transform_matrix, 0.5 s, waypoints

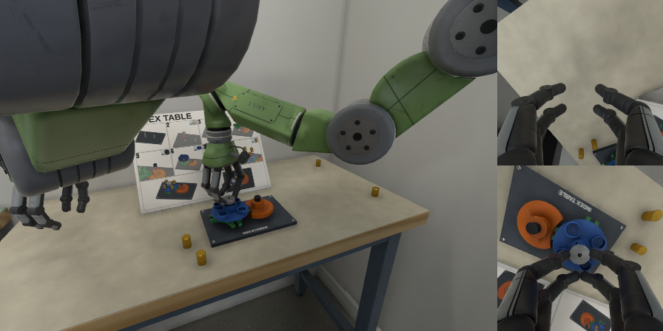R 460 -20 889, 0 0 -100, -27 96 0, 26, tips 18 -21 146, 18 21 147, -18 7 142, -18 -8 142. L 542 322 922, 0 0 -100, 74 -67 0, 43, tips 18 30 146, 18 -30 146, -18 -30 146, -18 30 146. Base. Camera -24 217 1183, 78 -51 -37, -56 -83 -3
right matrix: -0.963 -0.269 -0.003 0.460 -0.269 0.963 0.003 -0.020 0.002 0.004 -1.000 0.889; gripper: 0.026; thumb: 0.018 -0.021 0.146; index: 0.018 0.021 0.147; middle: -0.018 0.007 0.142; ring: -0.018 -0.008 0.142
left matrix: 0.671 0.741 0.001 0.542 0.741 -0.671 -0.003 0.322 -0.002 0.002 -1.000 0.922; gripper: 0.043; thumb: 0.018 0.030 0.146; index: 0.018 -0.030 0.146; middle: -0.018 -0.030 0.146; ring: -0.018 0.030 0.146
base: 0.000 0.000 0.000

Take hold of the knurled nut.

right matrix: -0.646 0.763 0.000 0.454 0.763 0.646 -0.005 -0.039 -0.004 -0.003 -1.000 0.888; gripper: 0.011; thumb: 0.018 -0.011 0.143; index: 0.017 0.004 0.141; middle: -0.018 0.006 0.142; ring: -0.018 -0.007 0.142
left matrix: 0.671 0.741 -0.001 0.542 0.741 -0.671 -0.001 0.322 -0.001 0.000 -1.000 0.922; gripper: 0.044; index: 0.018 -0.030 0.147; middle: -0.018 -0.030 0.147; ring: -0.018 0.030 0.147
